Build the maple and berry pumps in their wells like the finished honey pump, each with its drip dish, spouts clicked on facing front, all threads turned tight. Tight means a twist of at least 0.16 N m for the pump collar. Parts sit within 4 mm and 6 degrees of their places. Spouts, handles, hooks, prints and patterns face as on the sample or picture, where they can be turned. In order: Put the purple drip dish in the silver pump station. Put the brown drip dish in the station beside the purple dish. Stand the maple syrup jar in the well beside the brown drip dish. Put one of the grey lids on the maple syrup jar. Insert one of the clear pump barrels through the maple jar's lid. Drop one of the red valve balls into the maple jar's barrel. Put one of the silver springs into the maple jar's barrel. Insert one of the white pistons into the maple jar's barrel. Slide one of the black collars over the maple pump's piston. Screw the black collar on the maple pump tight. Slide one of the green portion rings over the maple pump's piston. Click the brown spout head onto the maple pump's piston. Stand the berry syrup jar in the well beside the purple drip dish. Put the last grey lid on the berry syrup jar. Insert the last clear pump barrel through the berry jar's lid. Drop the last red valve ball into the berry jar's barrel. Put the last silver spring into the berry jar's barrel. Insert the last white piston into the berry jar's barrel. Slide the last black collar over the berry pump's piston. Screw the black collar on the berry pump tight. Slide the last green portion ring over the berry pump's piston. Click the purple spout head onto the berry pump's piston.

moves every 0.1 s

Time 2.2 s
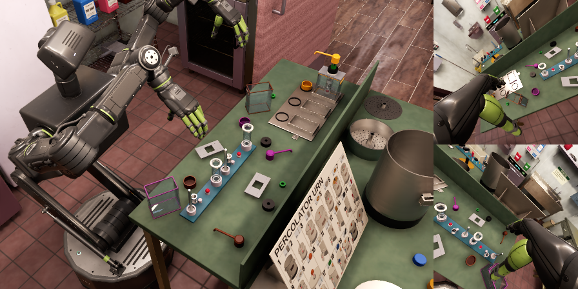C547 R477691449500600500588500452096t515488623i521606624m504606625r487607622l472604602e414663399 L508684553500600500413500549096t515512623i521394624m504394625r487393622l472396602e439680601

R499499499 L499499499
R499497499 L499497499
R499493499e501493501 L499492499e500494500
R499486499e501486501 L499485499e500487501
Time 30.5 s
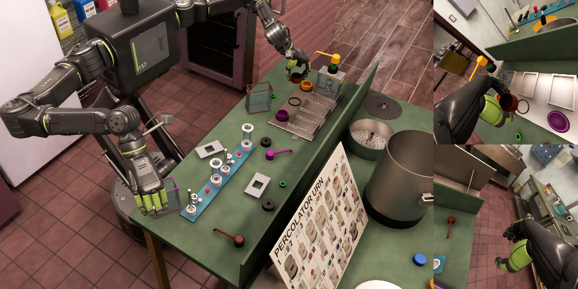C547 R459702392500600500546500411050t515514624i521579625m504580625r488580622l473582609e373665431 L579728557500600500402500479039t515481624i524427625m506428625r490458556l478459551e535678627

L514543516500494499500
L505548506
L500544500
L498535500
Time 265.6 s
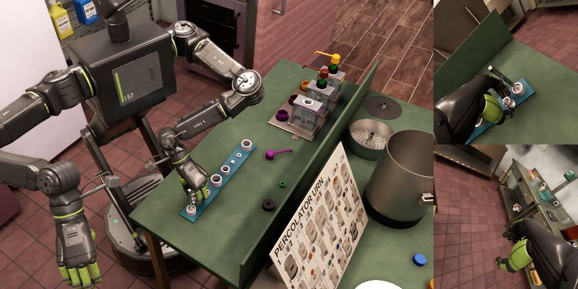C547 R429702346500600500530500405050t515514624i521579625m504580625r488580622l473582609e352664400 L479758434502600499424502565027t515474624i524433625m506432625r490460566l478461560e523682481

Lt500496500i500505500
Lt500497500i500505500m500505500
L500500502t500497500i500505500m500505500
Lt500497500i500505500m500505500
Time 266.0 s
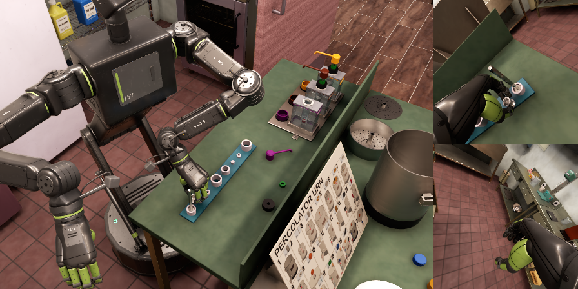C547 R429702346500600500530500405050t515514624i521579625m504580625r488580622l473582609e352664400 L479758433502600499424502565018t515470624i524438625m506437625r490460566l478461560e523682481

Lt500497500i500503500m500505500
Lt500501500i499500500m500505500
Lt500498500i499502500m500500499
Lt500493498i499504499m500501499r500500498l501500499
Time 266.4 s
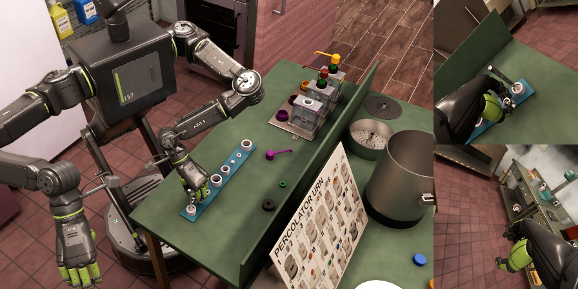C547 R429702346500600500530500405050t515514624i521579625m504580625r488580622l473582609e352664400 L479758434501600499424502565017t515471625i523440626m506440625r490460566l478461560e523682481

Lt501491498i500505499r500500497l501500497
Lt501493498i500503499
Lt501493498i500504498r500500497l501500497
Lr500500497l501500497
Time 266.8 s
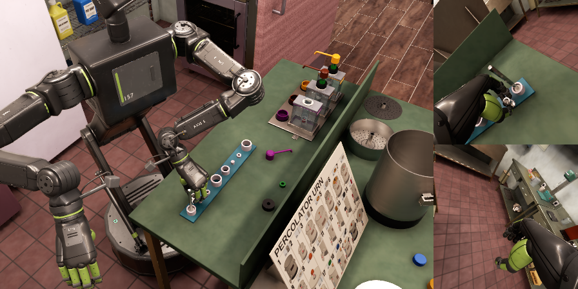C547 R429702346500600500530500405050t515514624i521579625m504580625r488580622l473582609e352664400 L479758434501600499424502565015t515469624i524440626m506439625r490460563l479461557e523682481

Lm500502499
L500498501t501493498i499504499r500500497l500500498
L500493501l500499498
L501485502r500499497e501489500
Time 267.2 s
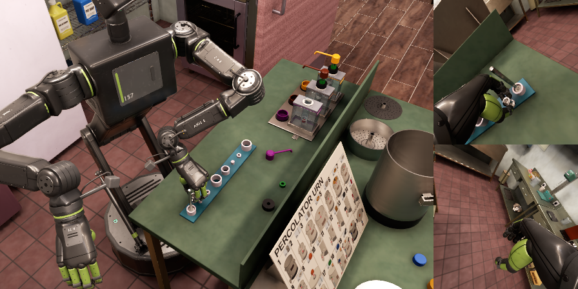C547 R429702346500600500530500405050t515514624i521579625m504580625r488580622l473582609e352664400 L479756434501600499424502565015t515469624i524440626m506439625r490460559l479460554e523682482

L507473505t501493498i499505498m500503499l500499498e507480505
L515465511500499500500e516476513
L527467519t501492498r500499498l500499499e524475525
L537474526500499500500t502491498l500499499
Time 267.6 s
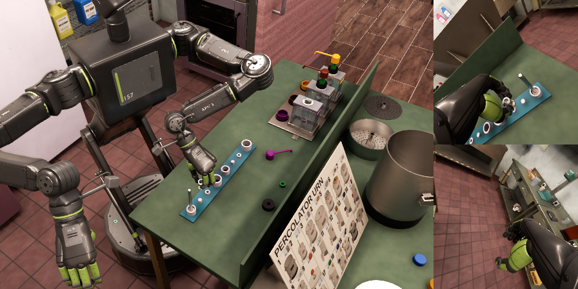C547 R429702346500600500530500405050t515514624i521579625m504580625r488580622l473582609e351664400 L488743439502600499423502564014t515469624i524441625m506439625r490459557l478459552e530672488

L542481530i499505499m500503499
L544486531500499500500r499499499l500499499
L544488531e527486554
L543488531501499500500i498506498m500504499r499498499
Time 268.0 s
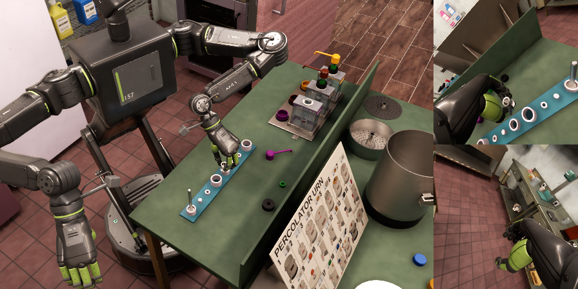C547 R429702346500600500530500405050t515514624i521579625m504580625r488580622l473582609e351664400 L504738451501600499422502563014t516469624i524440626m506439625r490458556l478458551e543666510

L543488532
L543489533500499500500
L543488534500498500500e507497568
L542488535e500498567
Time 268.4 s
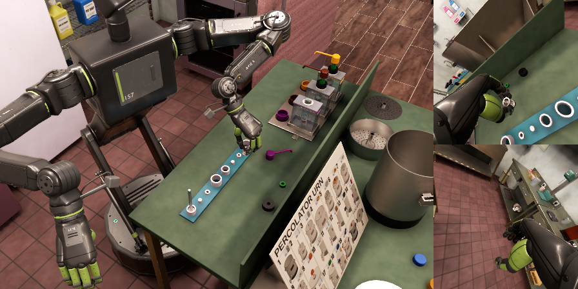C547 R429703346500600500530500405050t515514624i521579625m504580625r488580622l473582609e351664400 L525732467501600499421501561014t516469624i523440625m506440625r489457556l478458551e549663539

L541488535500499500500e495504570
L541488535500499500500e489508567
L540489536
L540489537500498499500
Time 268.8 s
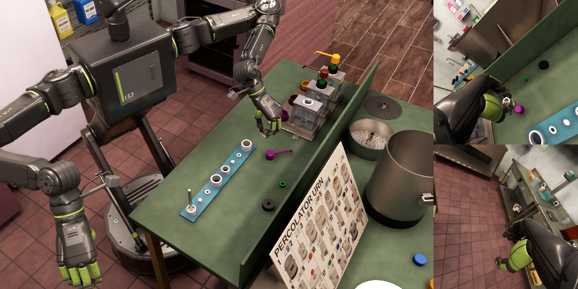C547 R429702346500600500530500405050t515514624i521579625m504580625r488580622l473582609e351664400 L543727482501600499420501560014t516469624i523440625m506440625r489457556l478458551e544667568

L539488537
L538488537500499500500
L538489538500499500500
L537489538
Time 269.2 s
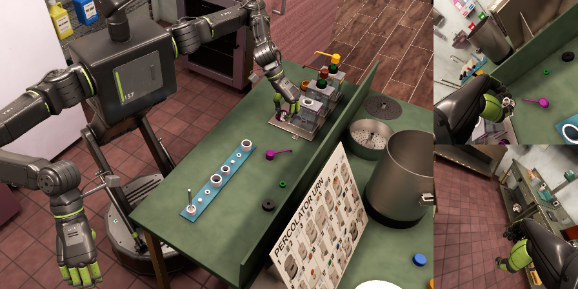C547 R429702346500600500530500405050t515514624i521579625m504580625r488580622l473582609e352664400 L558723497501600499419501559014t516469624i523440625m506440625r489457556l478458551e533676589

L537488539500499499500
L537488539e480517519
L537490538501499500500e484515515
L534492536501499500500e488511510
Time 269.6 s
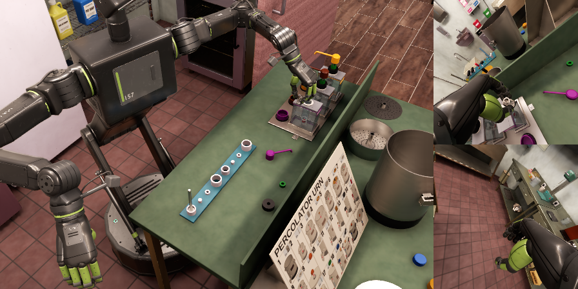C547 R429702346500600500530500405050t515514624i521579625m504580625r488580622l473582609e352664400 L576718516501600499418501558014t516469624i523440625m506440625r489457556l478458551e524683598

L529496531
L523501524500499499500
L514504515
L506505507
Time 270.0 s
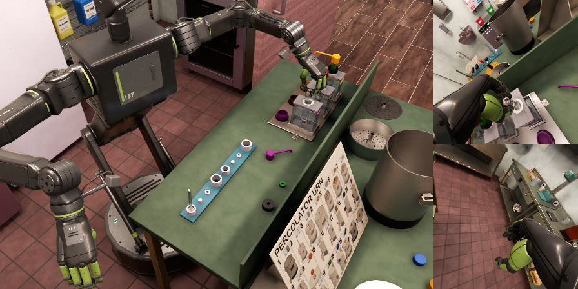C547 R429702346500600500530500405050t515514624i521579625m504580625r488580622l473582609e352664400 L585719524501600499418502557014t516469624i523440625m506440625r489457556l478458551e521685601

L501504502
hold
hold
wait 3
L498499499
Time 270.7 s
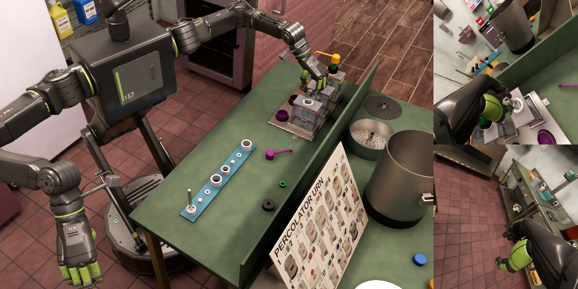C547 R429702346500600500530500405050t515514624i521579625m504580625r488580622l473582609e352664400 L585720525502600499418502557014t516469624i523440625m506440625r489457556l478458551e521685601

hold
hold
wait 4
L499499500500501500500
L500501500500502499500
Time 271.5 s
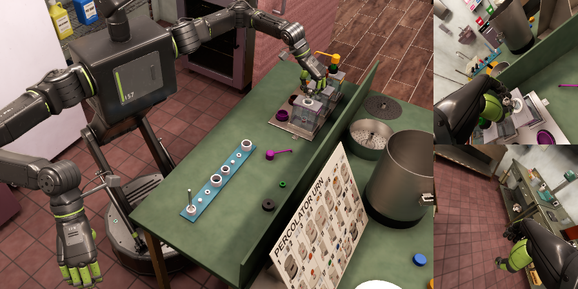C547 R429702346500600500530500405050t515514624i521579625m504580625r488580622l473582609e352664400 L585720525501600499418502557014t516469624i523440625m506440625r489457556l478458551e521685601

L500502500501502499500
L500503500501502499500
L499502500500502499500
L499501500500501499500
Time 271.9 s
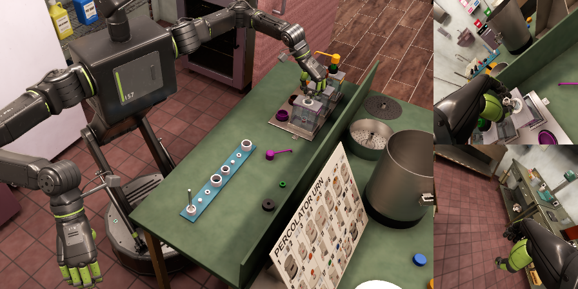C547 R429702346500600500530500405050t515514624i521579625m504580625r488580622l473582609e352664400 L585722524503600500420502560014t516469624i523440625m506440625r489457556l478458551e521685601

L499501500
L499502500
L499503501
L499504501
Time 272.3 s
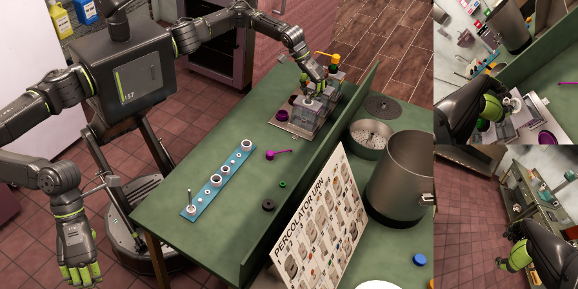C547 R429702346500600500530500405050t515514624i521579625m504580625r488580622l473582609e352664400 L585723524503600500420503560014t516469624i523440625m506440625r489457556l478458551e521685601

L499504501
L499503500
L500502500t500495499i500503499m500502499
Lt501500500i500501500m500501500
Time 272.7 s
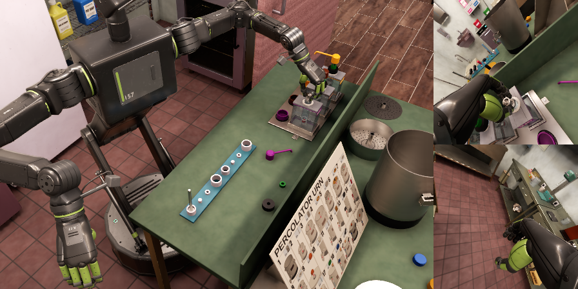C547 R429702346500600500530500405050t515514624i521579625m504580625r488580622l473582609e352664400 L585725524503600500420503560015t516469624i524440625m506440625r489457556l478458551e520685601

Lt500502500i500498500m500498500
Lt500504500i500495500m500495500
Lt500508500i500489500m500490500r500501502l500501501
Lr501503503l501503503
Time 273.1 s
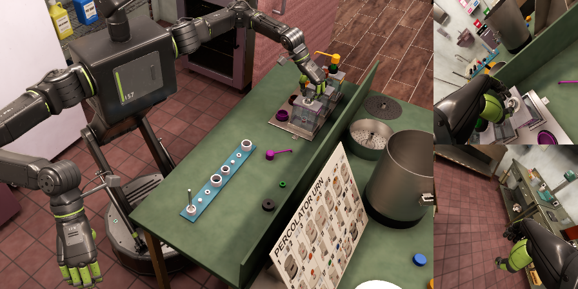C547 R429702346500600500530500405050t515514624i521579625m504580625r488580622l473582609e352664400 L585725524503600500420503560024t515474624i524435626m506435625r490457556l478458551e520685601

Lt500503500i500494500r500501505l500501504
Lr500501504l500501503
Lr500499505l501501506
Lr500501505
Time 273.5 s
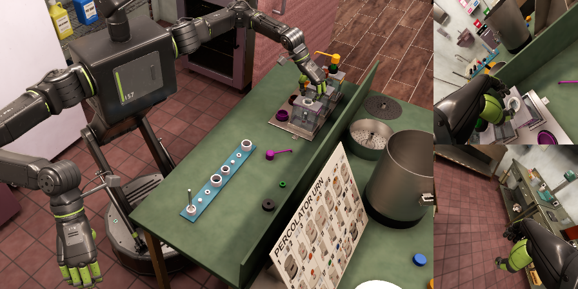C547 R429702346500600500530500405050t515514624i521579625m504580625r488580622l473582609e352664400 L585725524503600500420503560033t516477624i524429626m506429625r490459561l478460555e520685601

Lr500501504
Lr500500502
Lr500500501
L499496500
